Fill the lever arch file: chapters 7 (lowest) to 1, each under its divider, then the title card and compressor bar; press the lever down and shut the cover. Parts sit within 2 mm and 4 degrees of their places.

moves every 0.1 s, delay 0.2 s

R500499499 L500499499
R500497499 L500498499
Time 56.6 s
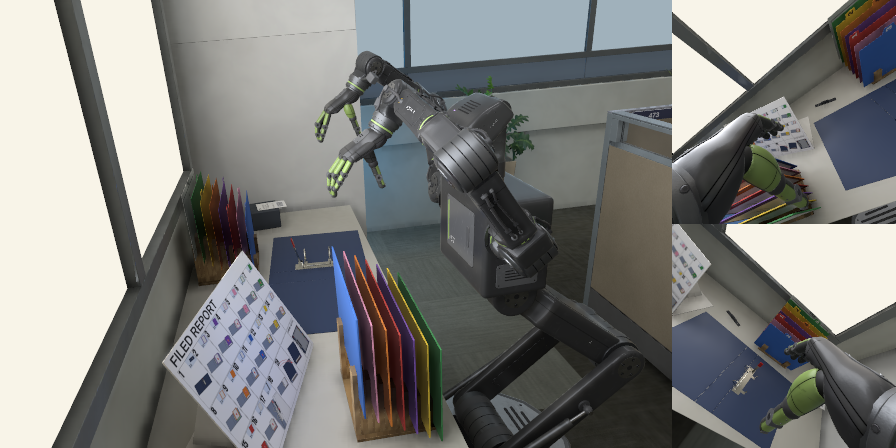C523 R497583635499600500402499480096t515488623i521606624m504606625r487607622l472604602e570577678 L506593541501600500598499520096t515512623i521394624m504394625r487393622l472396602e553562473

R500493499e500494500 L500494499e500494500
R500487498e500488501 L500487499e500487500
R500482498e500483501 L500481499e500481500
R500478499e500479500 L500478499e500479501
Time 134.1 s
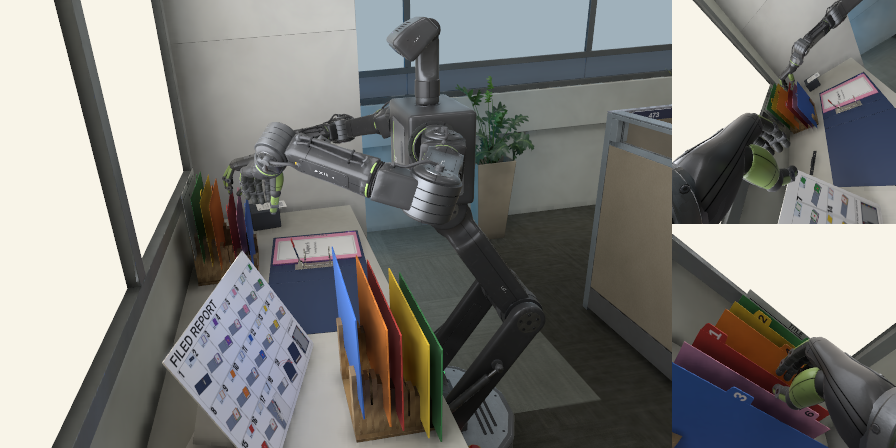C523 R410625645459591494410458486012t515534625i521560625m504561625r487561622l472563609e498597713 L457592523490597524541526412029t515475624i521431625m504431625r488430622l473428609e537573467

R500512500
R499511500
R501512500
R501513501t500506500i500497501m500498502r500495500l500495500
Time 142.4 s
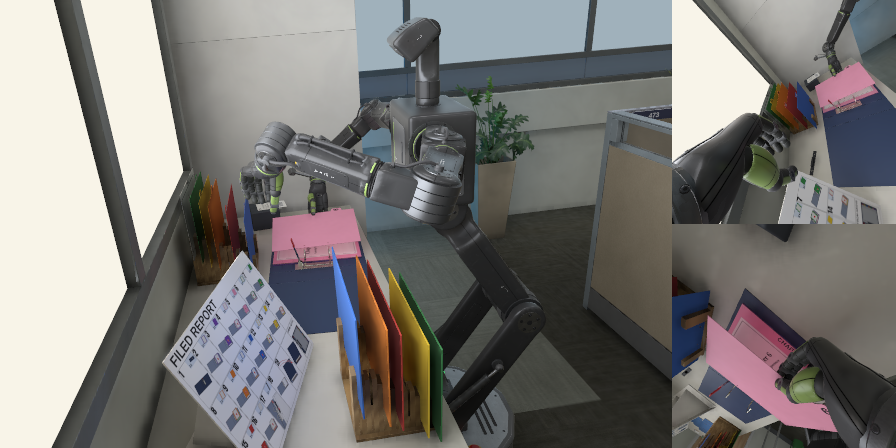C523 R466667692502515401484598514000t515543623i521554625m505552624r488550620l473550608e529588730 L457592523490597524541526412029t515475624i521431625m504431625r488430622l473428609e537574467

R501505498
R501508501
R501509501
R501509500
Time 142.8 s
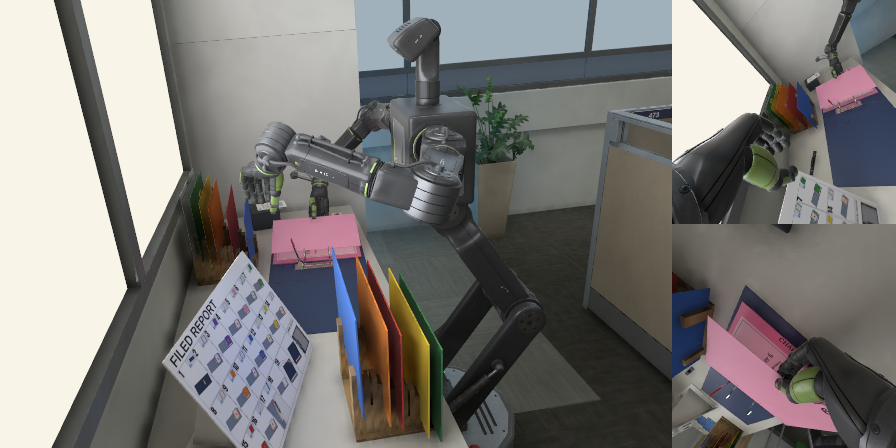C523 R466670691501513401483598513000t515543623i521554625m505552624r488550620l473550608e528590729 L457592523490597524541526412029t515475624i521431625m504431625r488430622l473428609e537574467

R501509500503500500500
R501511500507500500500
R500512500511500500500
R501513499515500500500
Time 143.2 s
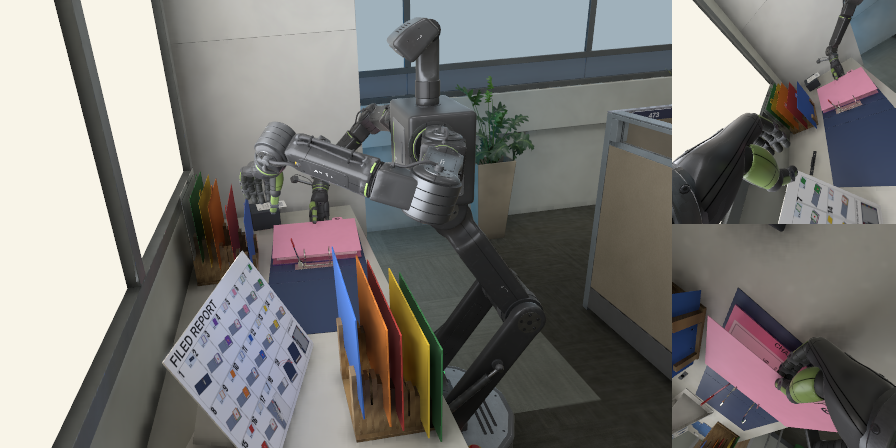C523 R466675691501520402483597519000t515543623i521554625m505552624r488550620l473550608e527591729 L457592523490597524541526412029t515475624i521431625m504431625r488430622l473428609e537574467

R501509499520500501500
R501505499522500501500
R500502498519500501500
R500501498515500501500
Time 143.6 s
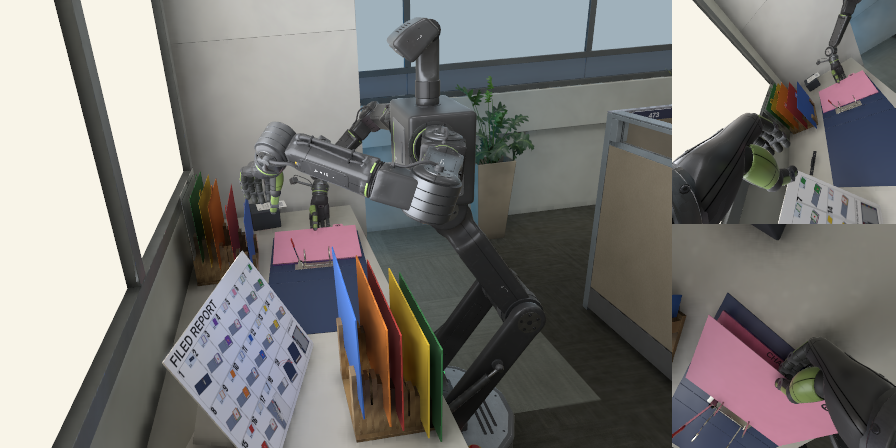C523 R466680691501543410483589542000t515544623i521554625m505553625r488552621l473551609e528588729 L457592523490597524541526412029t515475624i521431625m504431625r488430622l473428609e537574467

R500500499509501501500t503535479m500492496l501498499
R500500500
hold
hold
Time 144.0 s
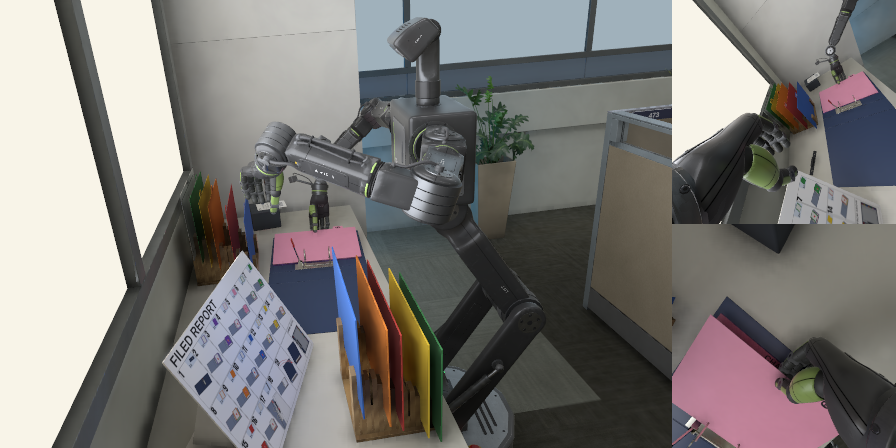C523 R466681691500555417482582554000t515544623i521555625m505553625r487552621l473551609e529587730 L457592523490597524541526412029t515475624i521431625m504431625r488430622l473428609e537574467

hold
R502499500t502528486i499483493m500493497r500497498l501499500
Rt500510496i500494498m500498499r500499500
Rt500499500i500501500m500501500r500501500l500501500
Rt500497500i500503500m500503500r500503500l500502500
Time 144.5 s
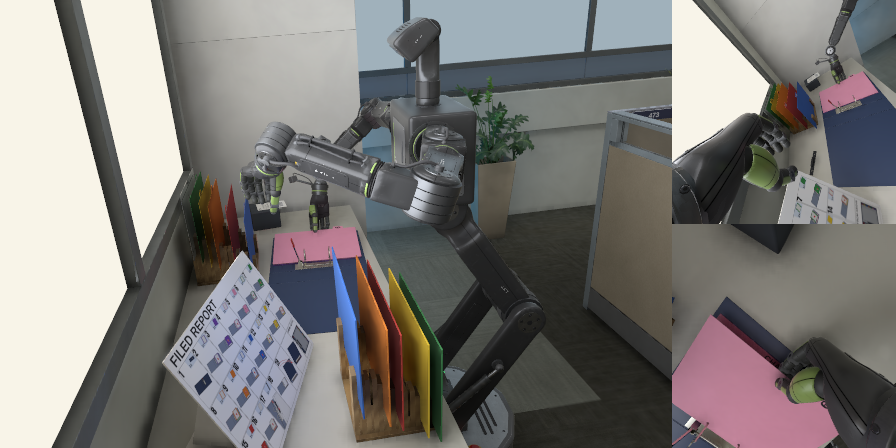C523 R466681691500555417482582554000t515543623i521555626m505553625r487553621l473552609e529586730 L457592523490597524541526412029t515475624i521431625m504431625r488430622l473428609e537574467

Rt500496500i500504500m500505500r500505500l500503500
Rt500492500i500506500m500507500r500507500l499508500
Rt500492500m500508500l500508500
Rt500495501i500501500m499508501l500508500
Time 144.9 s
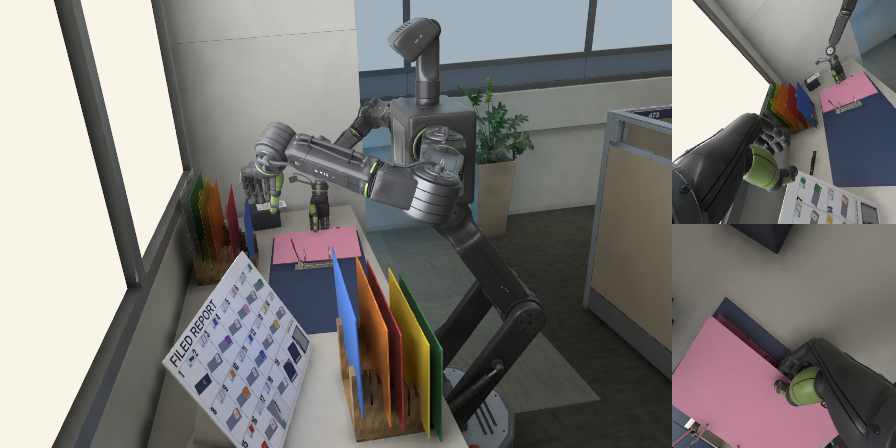C523 R466681691500555417482582555005t515538624i521560626m505556624r487558622l473555609e529586730 L457592523490597524541526412029t515475624i521431625m504431625r488430622l473428609e537574467

R501499503i500498500m499508502l500504500
R501494518502500500500
R500488531504500500500m499506502
R498478523505499501500m500499501
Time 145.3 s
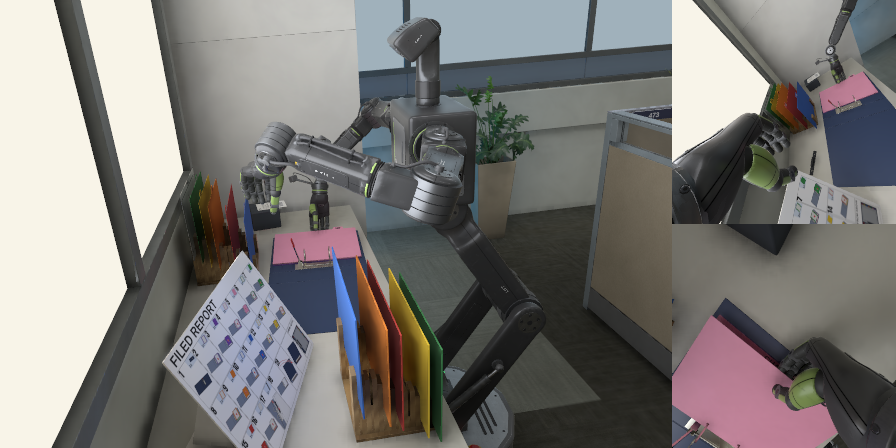C523 R466680696500557418483581557014t515533625i521560626m504565626r487561622l473563609e530586730 L457592523490597524541526412029t515475624i521431625m504431625r488430622l473428609e537574467

R497470504505498503500m500496500
R494465488506495506500
R489462477507491508500m500497499
R485464465508487511500
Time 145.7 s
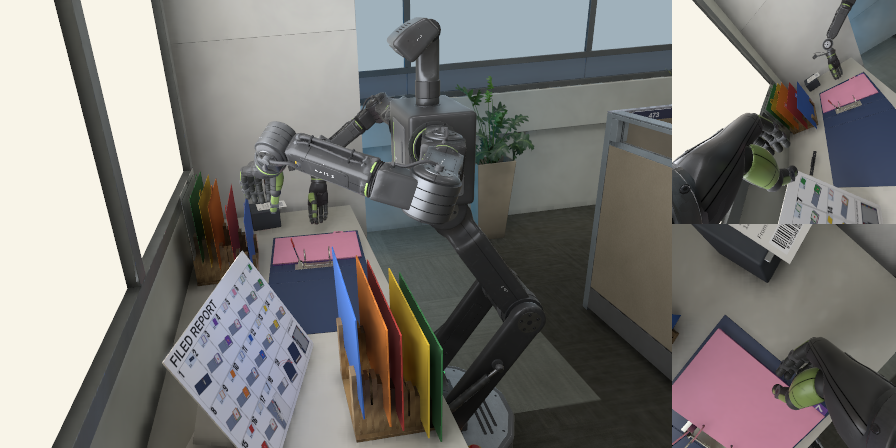C523 R464667697501564423475574562012t515533625i521560626m504562626r487561622l473563609e535581731 L457591523490597524541526412029t515475624i521431625m504431625r488430622l473428609e537574467

R481467456509484514500
R479469451509483516500
R480469450509482516500
R481471449510482516500
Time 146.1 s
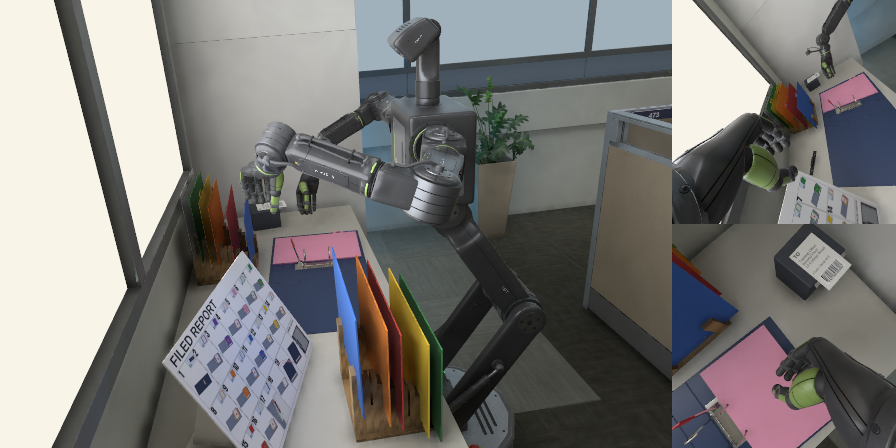C523 R456655681503574433450560563012t515533625i521560626m504561625r487561622l473563609e532581731 L457592523490597524541526412029t515475624i521431625m504431625r488430622l473428609e537574467

R481472448510482516500e467507490
R482473446510482516500e463508487
R483474445510482515500
R485476444510482515500
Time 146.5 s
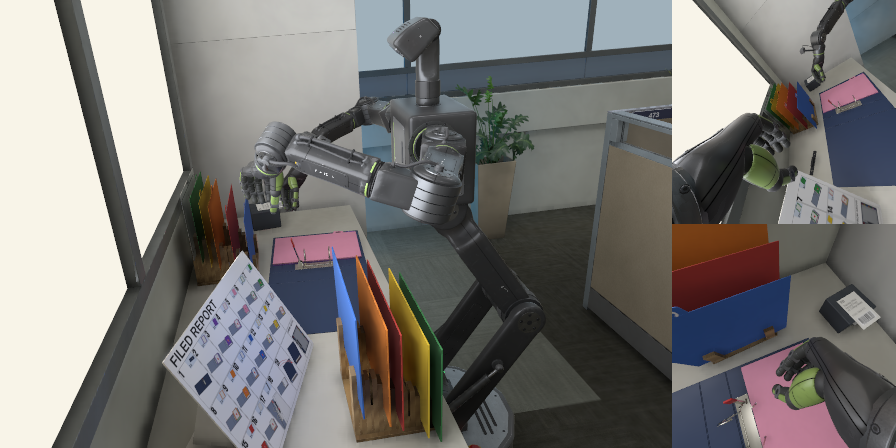C523 R446642656501585448420532551012t515533625i521560626m504561625r487561622l473563609e519585727 L457592523490597524541526412029t515475624i521431625m504431625r488430622l473428609e537573467

R484475443510482516500
R485476443510482516500
R485476444510483515500e456502465
R486477446510483516500e460498464
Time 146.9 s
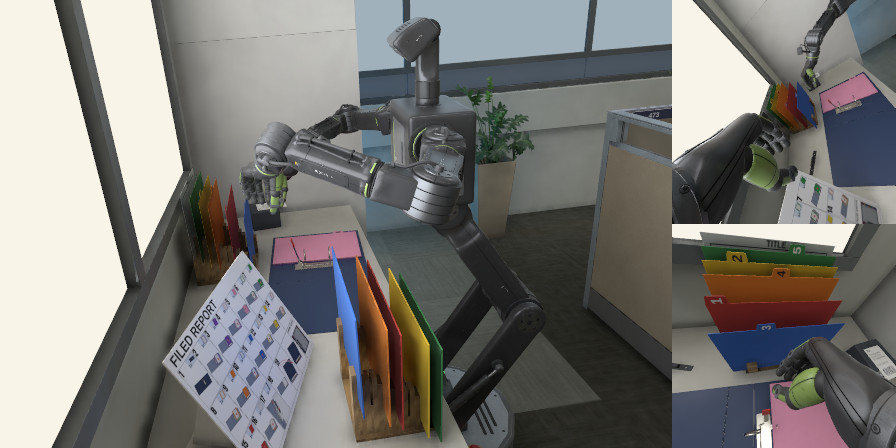C523 R439632632493592462405505530012t515533625i521560626m504561625r487561622l473563609e499589716 L457592523490597524541526412029t515475624i521431625m504431625r488430622l473428609e537574467

R488478447510483516500e463496460
R491480449511483516500e468497461
R493481451511484517500e472495461
R495483453511484517500e476494462
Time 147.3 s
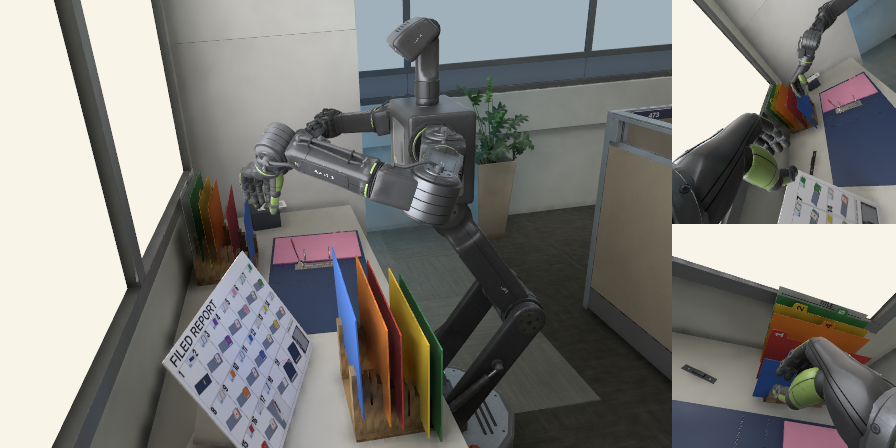C523 R433624613481594473402482507012t515533625i521560626m504561625r487561622l473563609e483588699 L457592523490597524541526412029t515475624i521431625m504431625r488430622l473428609e537573467

R496484455511484517500e480493465
R497486461510486515500e484492467
R497487468508489513500
R498491478505492509500
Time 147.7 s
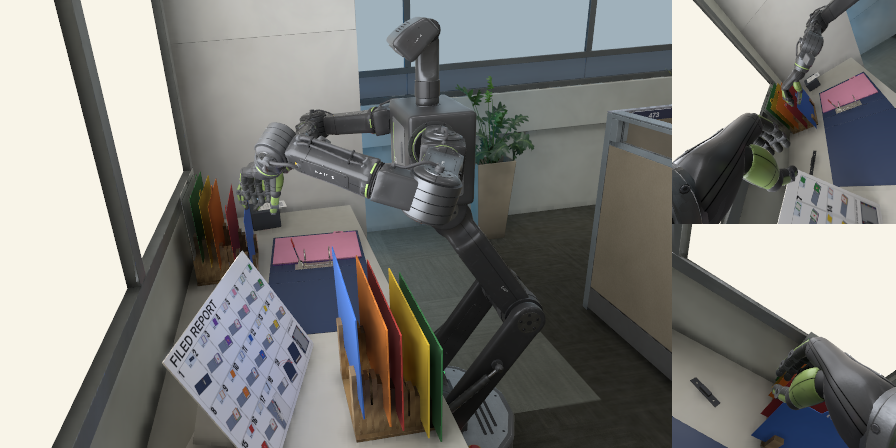C523 R429618593464592483410461481012t515533625i521560626m504561625r487561622l473563609e474584684 L457592522490597524541526412029t515475624i521431625m504431625r488430622l473428609e537574467

R500494486503494506500
R500497494
R501498499
hold
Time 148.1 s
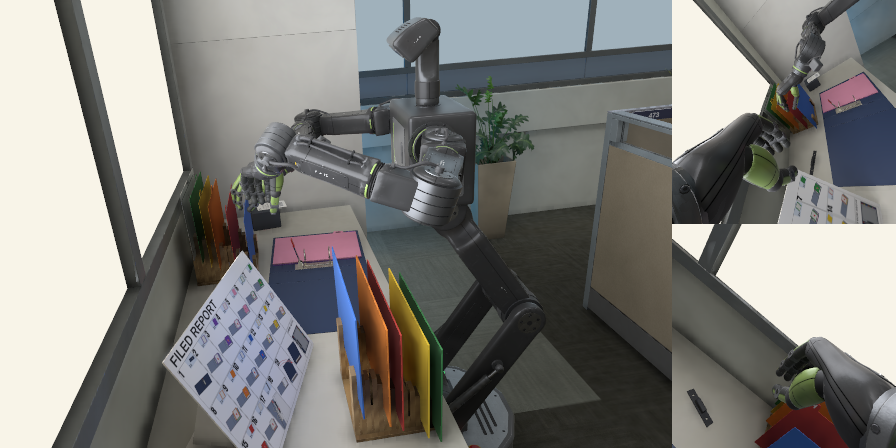C523 R428615586456589485416454470012t515533625i521560626m504561625r487561622l473563609e471583678 L457592523490597524541526412029t515475624i521431625m504431625r488430622l473428609e537574467

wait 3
R501499502
R501499503
hold
hold
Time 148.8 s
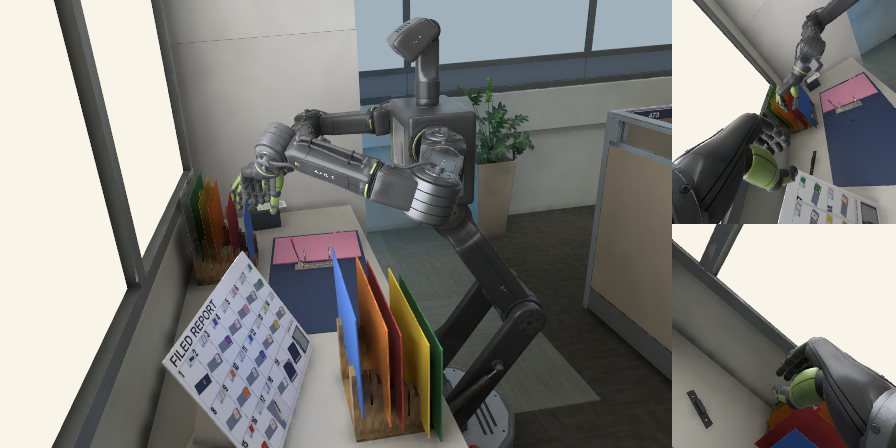C523 R428615586457589485416454470012t515533625i521560626m504561625r487561622l473563609e472583678 L457592522490597524541526412029t515475624i521431625m504431625r488430622l473428609e537574467

hold
B499501500
B496505499
B492510498
B488516496
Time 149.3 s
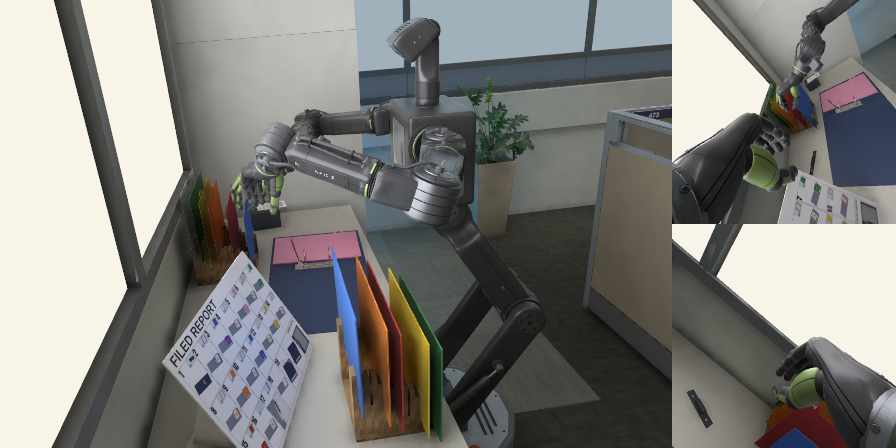C523 R428615586457589484416454471012t515533625i521560626m504561625r487561622l473563609e472583678 L457592522490597524541526412029t515475624i521431625m504431625r488430622l473428609e537574466

B484521495
B480526495
B476531494
B472535492
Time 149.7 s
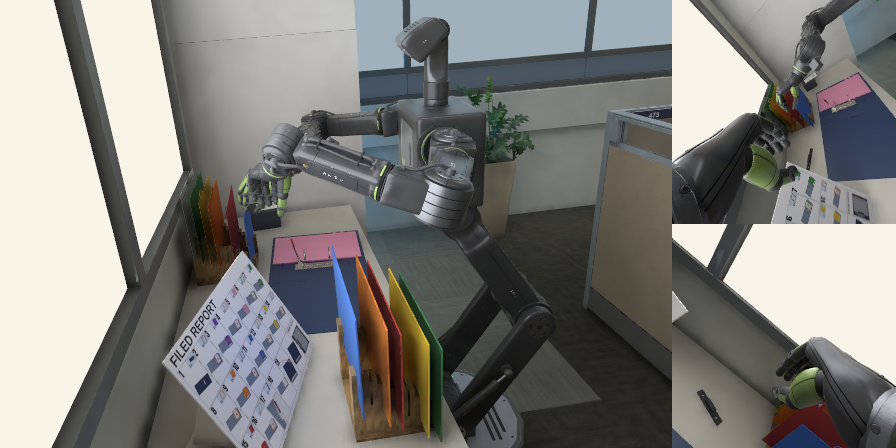C523 R437615578456589485416454472012t515533625i521560626m504561625r487561622l473563609e481583671 L465592514490597524539526412029t515475624i521431625m504431625r488430622l473428609e543574458

B469539491
B467543491
B464547490
B461550490
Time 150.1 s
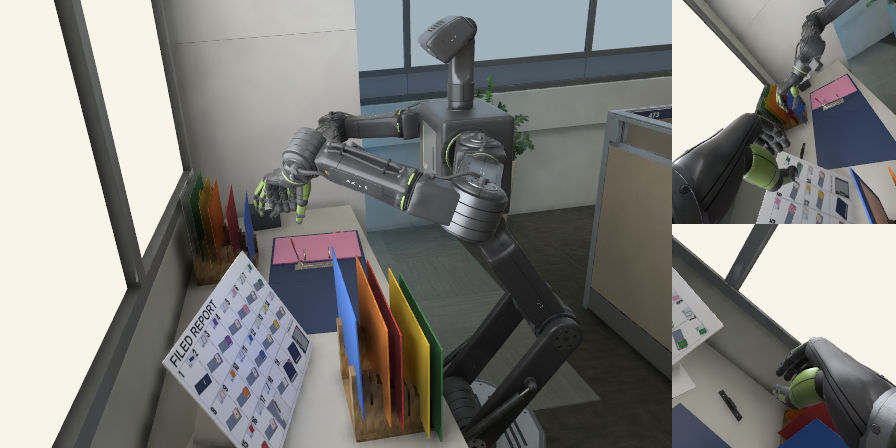C523 R450615567456589486415454474012t515533625i521560626m504561625r487561622l473563609e497583657 L476592502491597524537526411029t515475624i521431625m504431625r488430622l473428609e554574443

B459552489
B458555488
B457556488
B456557488
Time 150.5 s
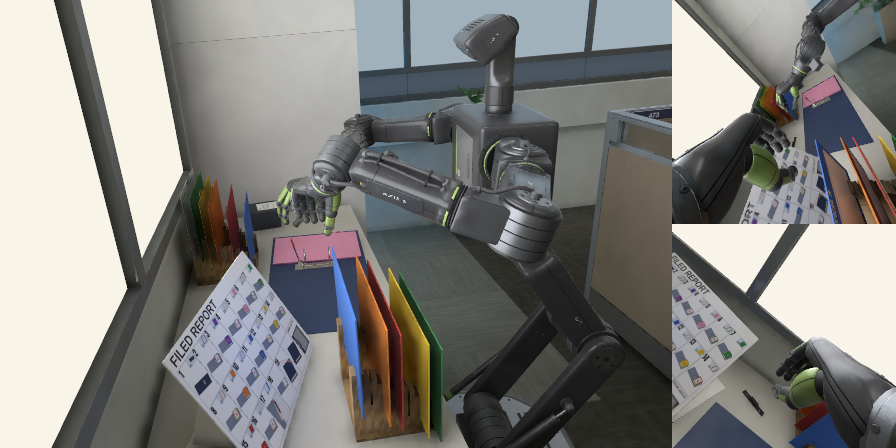C523 R468615550455589488414454477012t515533625i521560626m504561625r487561622l473563609e518583638 L492592484491597524534526410029t515475624i521431625m504431625r488430622l473428609e568574422

B456558488
B455559487
B455558488
B456556488
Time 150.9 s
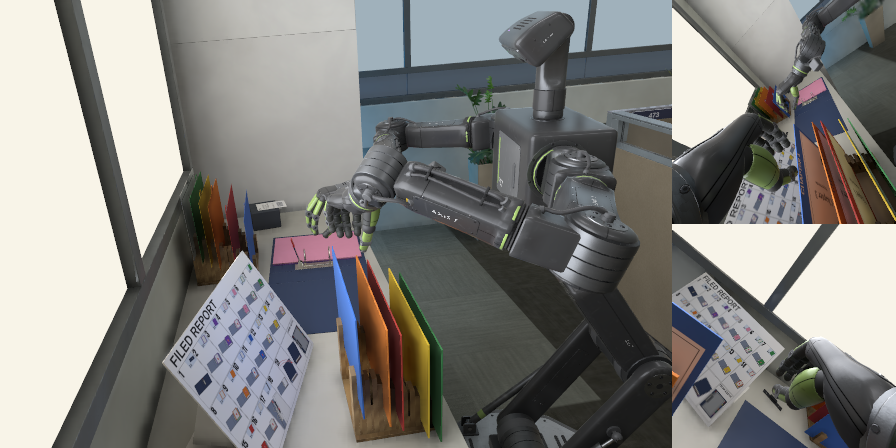C523 R489615527455589490413454480012t515533625i521560626m504561625r487561622l473563609e540583616 L511592460492597525530526408029t515475624i521431625m504431625r488430622l473428609e582574399

B458555488
B459553488
B461551489
B463548490
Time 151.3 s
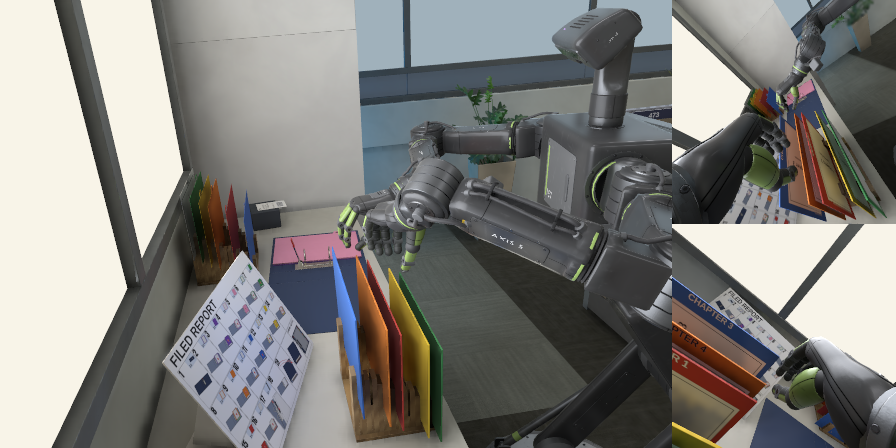C523 R507615508455589491413454483012t515533625i521560626m504561625r487561622l473563609e561583595 L526592440493597525527526407029t515475624i521431625m504431625r488430622l473428609e595574375

B465545491
B468541491
B472537492
B475532493
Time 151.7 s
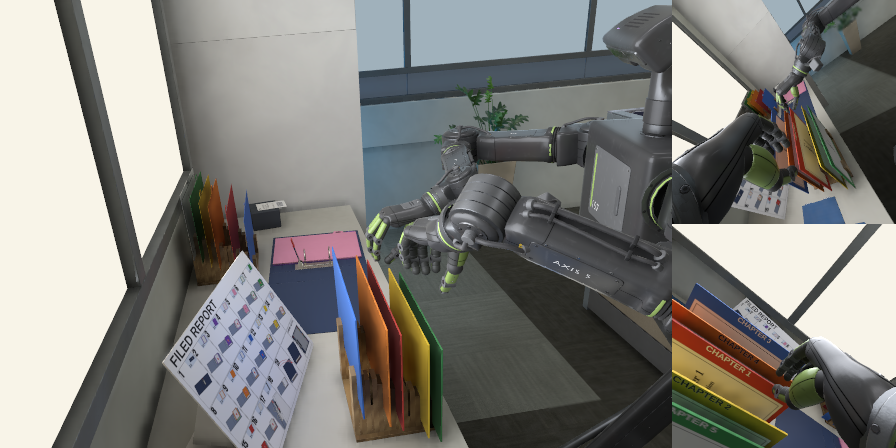C523 R519615493454589492413454485012t515533625i521560626m504561625r487561622l473563609e578583576 L536592425494597525525526407029t515475624i521431625m504431625r488430622l473428609e605574356

B478527494
B482523495
B486518496
B490512498
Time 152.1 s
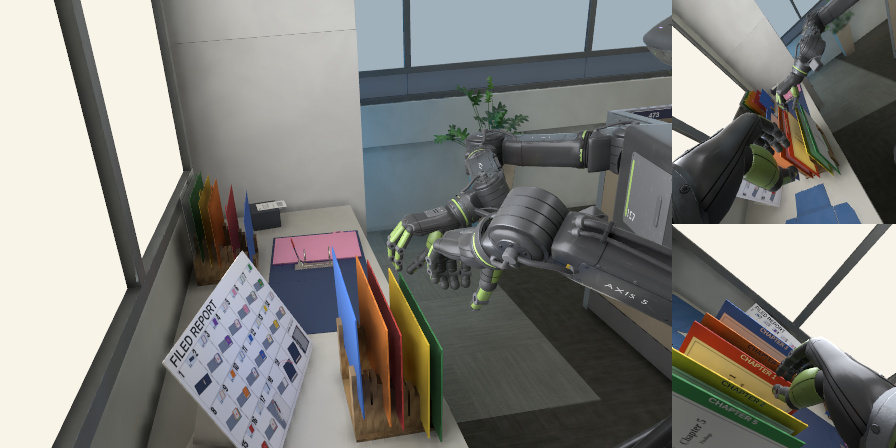C523 R528615482454589493412454487012t515533625i521560626m504561625r487561622l473563609e588583565 L544592414494597525523526406029t515475624i521431625m504431625r488430622l473428609e611574344

B494507499
hold
hold
hold
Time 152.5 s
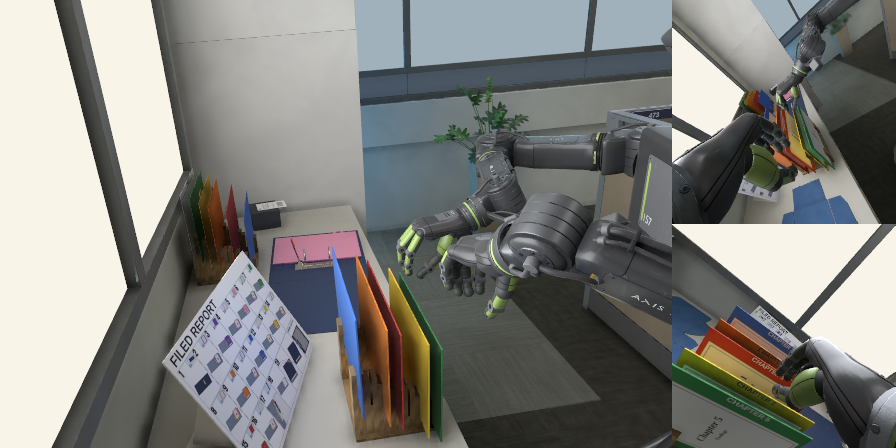C523 R530615479454589493412454487012t515533625i521560626m504561625r487561622l473563609e591583561 L546592410494597525523526406029t515475624i521431625m504431625r488430622l473428609e613574340

hold
hold
hold
hold
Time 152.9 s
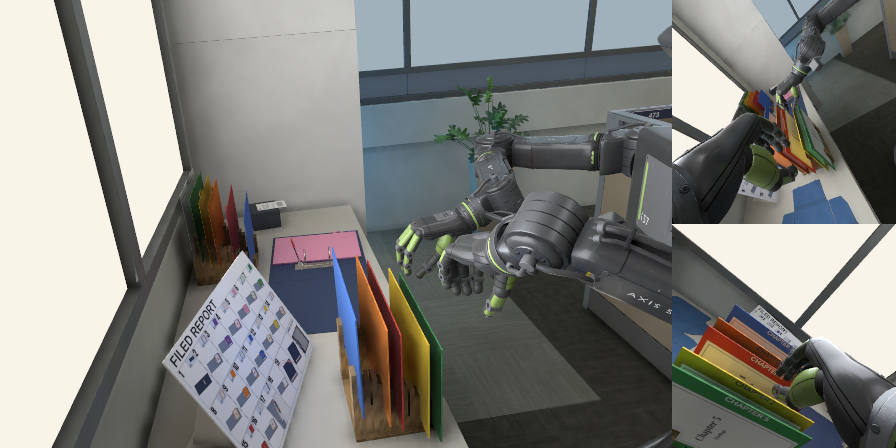C523 R530615479454589493412454487012t515533625i521560626m504561625r487561622l473563609e591583561 L546592411494597525523526406029t515475624i521431625m504431625r488430622l473428609e613574340

hold
hold
hold
R502508500
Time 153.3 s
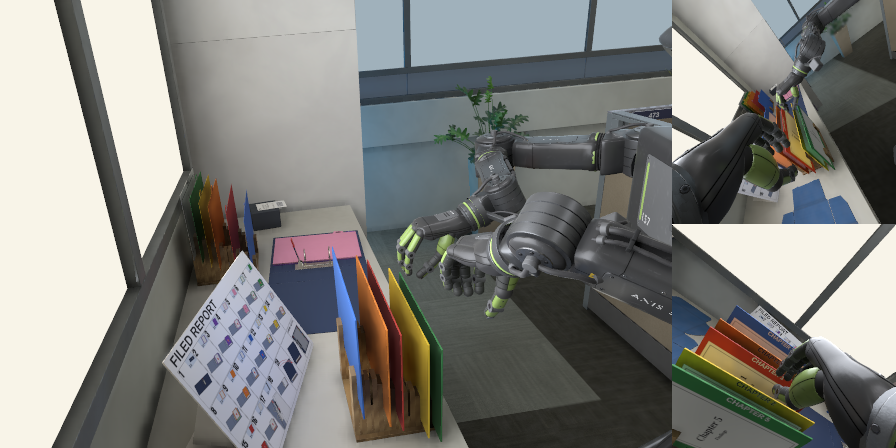C523 R530615479454589493412454487012t515533625i521560626m504561625r487561622l473563609e591583561 L546592411494597525523526406029t515475624i521431625m504431625r488430622l473428609e613574340

R503517498
R503522498
R502522499500500501500
R502522499
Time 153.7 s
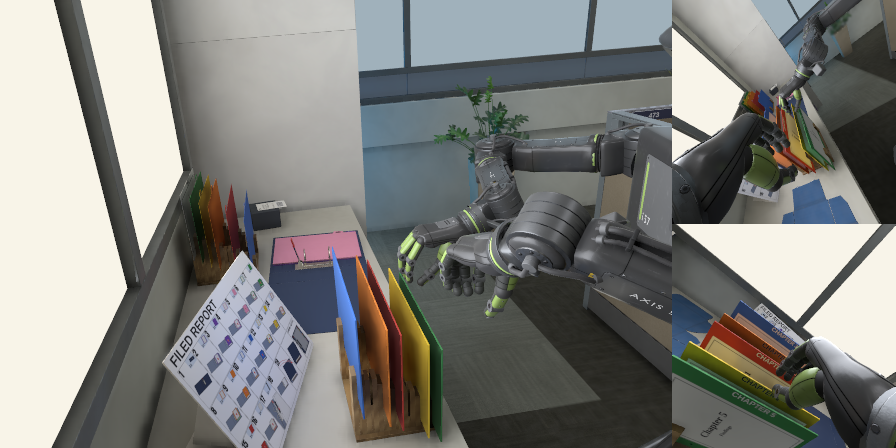C523 R530621478454589493412454487012t515533625i521560626m504561625r487561622l473563609e591587560 L546592411494597525523526406029t515475624i521431625m504431625r488430622l473428609e613574340

R502521499e500511496
R502517500e501509499
R502513500e501508499
R501511500e501507500
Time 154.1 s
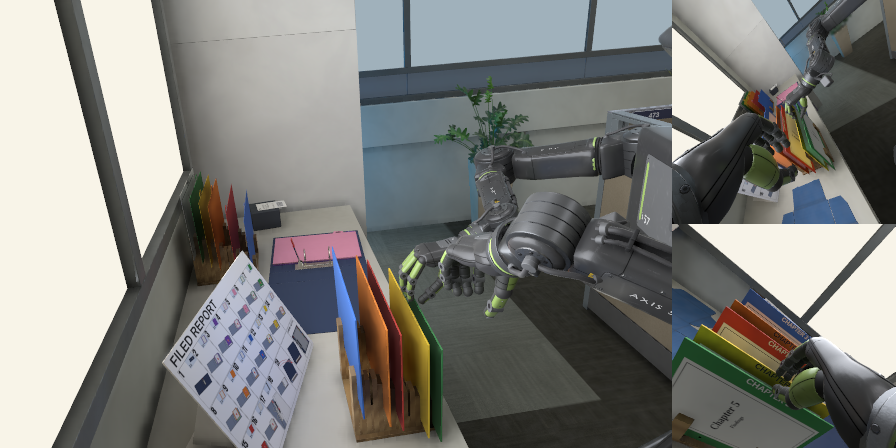C523 R531631477454588494412453487012t515533625i521560626m504561625r487561622l473563609e591593559 L546592411494597525523526406029t515475624i521431625m504431625r488430622l473428609e613574340

R500512501e501507499
R501511501e501506499
R502513502500500499500t500506500i500494500m500497501r500495500l500496500e501505499
Rm500496501
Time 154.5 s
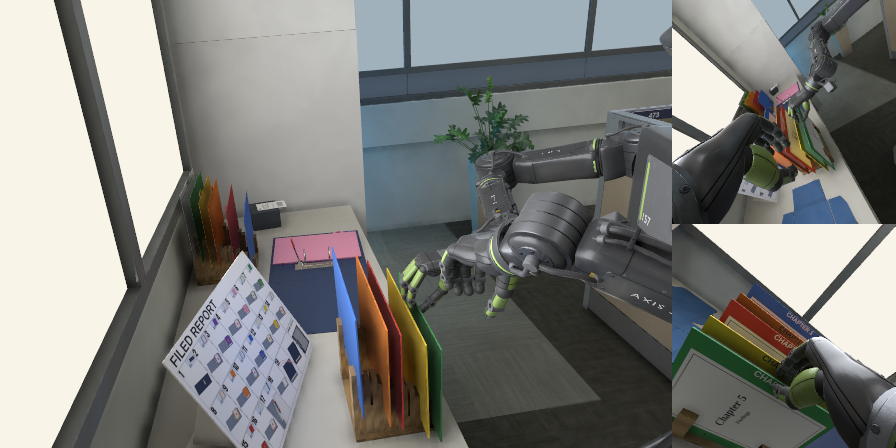C523 R531634477452588493413452487012t515533625i521560626m504560625r487561622l473563609e592595558 L546591411494597525523526406029t515475624i521431625m504431625r488430622l473428609e613574340

R500512502t500506500i500494500r500495500l500496500
Rt500506500i500494500m501494500r500495500l500496500
Rt500501500i500498500m500494500r500499500l500496500
Rt501510497i500493498m500500499r501498499l500501500
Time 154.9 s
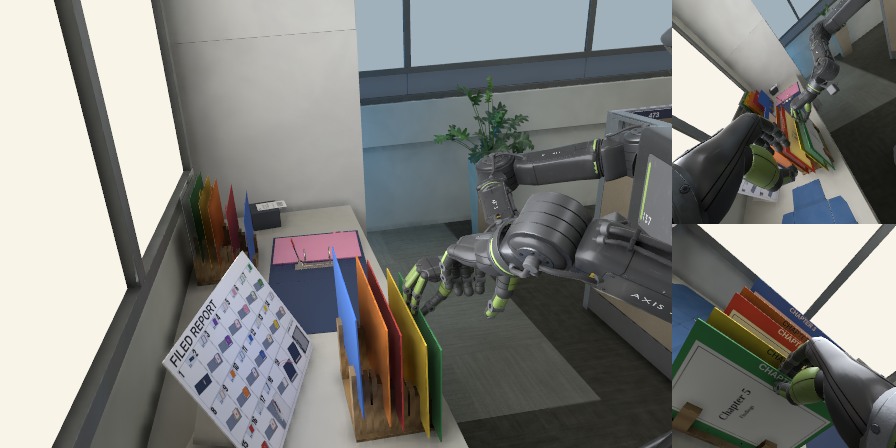C523 R531637477453588493413453487002t515538625i521555627m504555625r487556622l473558609e592596558 L545592411495597525523526406029t515475624i521431625m504431625r488430622l473428609e613574340

Rt503526488i499485493m500496497r501496498l500499500
Rt505539478i498479489m501492494r501494498
Rt506541476i497477488m501490495
Rm501490495r501494497l501497499
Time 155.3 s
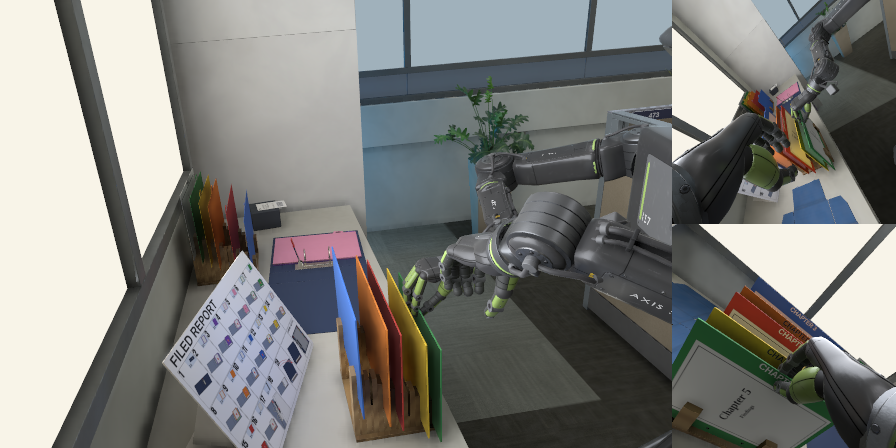C523 R531637478454589494412453487000t515540624i522553626m504554625r487556622l472558609e592596559 L546592411494597525523526406029t515475624i521431625m504431625r488430622l473428609e613574340

Rr501493497l501496499
R500499500499500501500
Rr501494497l501497499
hold
R501499501
R501496501
R500492501499500499500
R498482501500499496500
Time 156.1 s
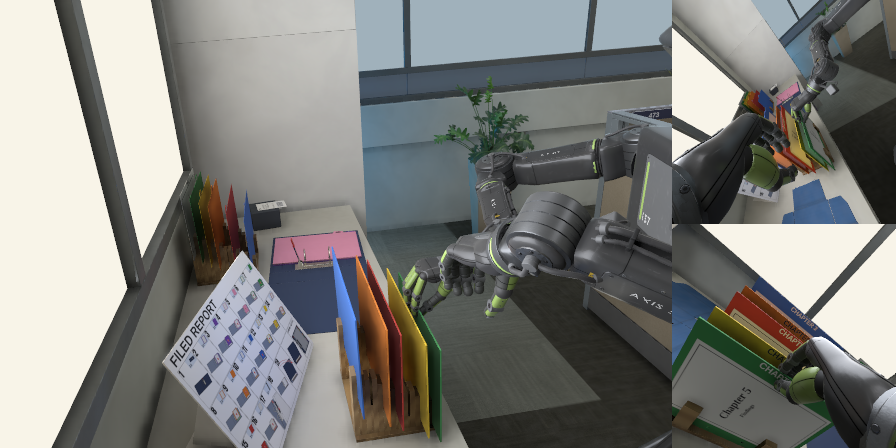C523 R531637478454589494412454487000t516541624i522553626m504554625r488555622l473558609e592596559 L546592411494597525523526406029t515475624i521431625m504431625r488430622l473428609e613574340

R497473501502498493500
R496464502503497488500
R495458503504495483500e494456498
R495452509503494482500
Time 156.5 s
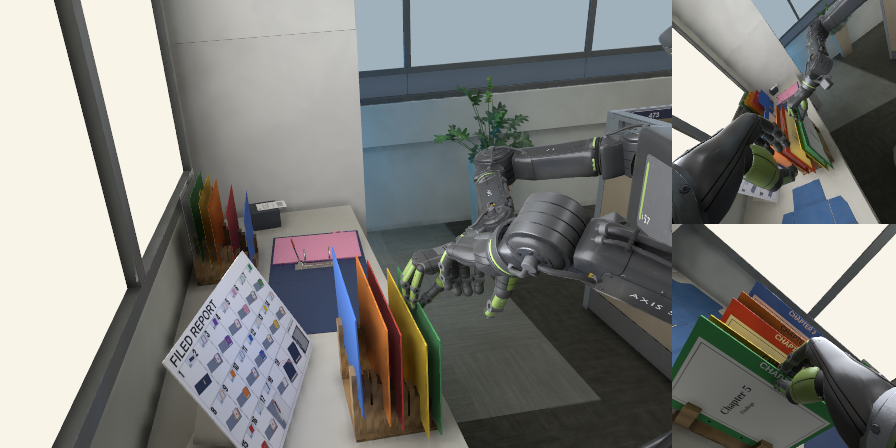C523 R530630478463593494409462484000t516541624i522553626m504554625r488555621l473557609e590587559 L546592411494597525523526406029t515475624i521431625m504431625r488430622l473428609e613574340

R497449517502494484500
R501453528499496488500i497476488r500498500l499501500
R506459537496500490500
R512468545493505490500
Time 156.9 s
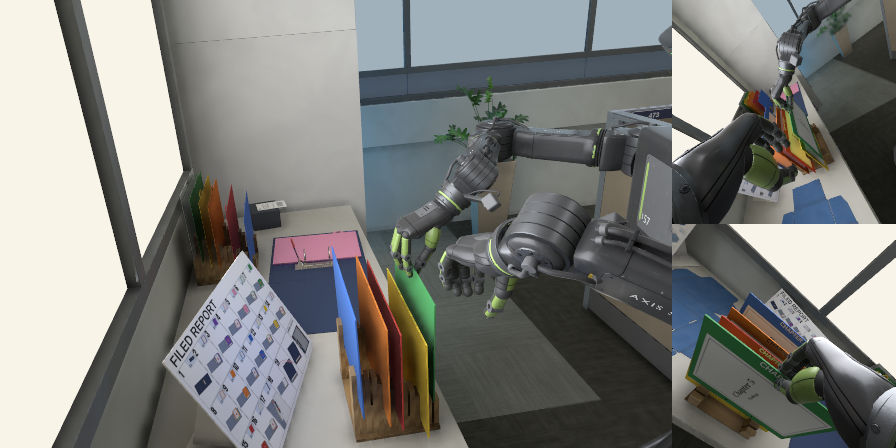C523 R530608484488599495404488474000t516542624i522554626m504553624r488552620l473555608e592571563 L546592410495597525523526406029t515475624i521431625m504431625r488430622l473428609e613574340

R518478549491510490500e526493532
R524488551490514488500
R528495552490518486500
R530498552490519485500
